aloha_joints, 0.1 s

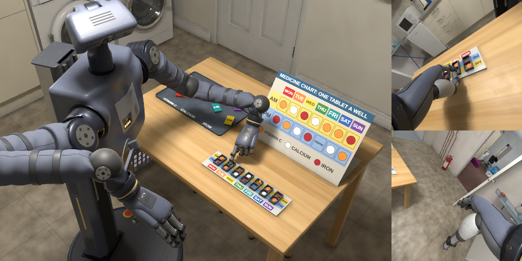R joints 35 122 -20 131 103 -53 31, 382 -379 390, 0 0 -100, 100 0 0, 96, tips 15 -12 123, 21 106 124, 4 106 125, -13 107 122, -28 104 102. L joints 18 38 -14 86 79 -96 -89, 440 286 21, 0 -2 -100, 21 98 -2, 0, tips 32 -78 95, 28 -110 122, 5 -40 64, -10 -38 59, -22 -37 54. Torso joints 684. Base. Camera 661 -912 1236, -24 70 -67, 95 33 0
[0.310, 0.662, -0.251, 1.499, 1.375, -1.680, -1.558, 0.00, 0.032, -0.078, 0.095, 0.028, -0.110, 0.122, 0.005, -0.040, 0.064, -0.010, -0.038, 0.059, -0.022, -0.037, 0.054, 0.604, 2.131, -0.350, 2.283, 1.806, -0.931, 0.545, 1.00, 0.015, -0.012, 0.123, 0.021, 0.106, 0.124, 0.004, 0.106, 0.125, -0.013, 0.107, 0.122, -0.028, 0.104, 0.102, 0.684, 0.000, 0.000, 0.000]

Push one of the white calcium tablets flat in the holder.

[0.305, 0.661, -0.256, 1.514, 1.365, -1.676, -1.546, 0.00, 0.032, -0.078, 0.094, 0.029, -0.109, 0.121, 0.005, -0.040, 0.064, -0.010, -0.038, 0.059, -0.022, -0.037, 0.055, 0.602, 2.131, -0.348, 2.282, 1.807, -0.932, 0.545, 1.00, 0.015, -0.012, 0.123, 0.021, 0.106, 0.124, 0.004, 0.106, 0.125, -0.013, 0.107, 0.122, -0.028, 0.104, 0.102, 0.683, 0.000, 0.000, 0.000]
